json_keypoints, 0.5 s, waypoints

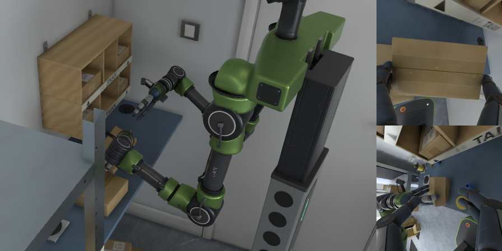R 551 -32 247, 27 77 -58, 34 -64 -69, 73, tips 0 -46 145, 12 44 146, -12 45 147. L 542 108 158, 50 -39 -77, -2 -90 44, 126, tips 0 88 137, 12 -88 138, -12 -89 137. Base. Camera -300 1294 1320, 35 -74 -57, -86 -49 11
{"right": {"points": [518.5, -124.3, 316.6, 535.0, -2.5, 278.5, 566.3, -62.2, 214.6], "thumb": [0.0, -45.6, 145.4], "index": [11.5, 44.1, 146.4], "middle": [-11.5, 44.6, 146.6]}, "left": {"points": [481.8, 154.8, 250.5, 540.3, 42.5, 189.6, 543.9, 174.0, 126.0], "thumb": [0.0, 87.5, 137.3], "index": [11.5, -87.9, 137.9], "middle": [-11.5, -88.8, 137.0]}, "base": [0.0, 0.0, 0.000]}

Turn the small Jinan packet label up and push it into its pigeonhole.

{"right": {"points": [518.6, -124.2, 316.5, 535.2, -2.3, 278.4, 566.5, -62.1, 214.4], "thumb": [0.0, -45.9, 145.4], "index": [11.5, 43.9, 146.9], "middle": [-11.5, 44.8, 146.2]}, "left": {"points": [483.8, 138.7, 240.1, 529.5, 8.4, 213.8, 568.5, 121.1, 129.4], "thumb": [0.0, 53.3, 149.1], "index": [11.5, -62.7, 148.1], "middle": [-11.5, -59.9, 147.9]}, "base": [0.1, 0.0, 0.000]}
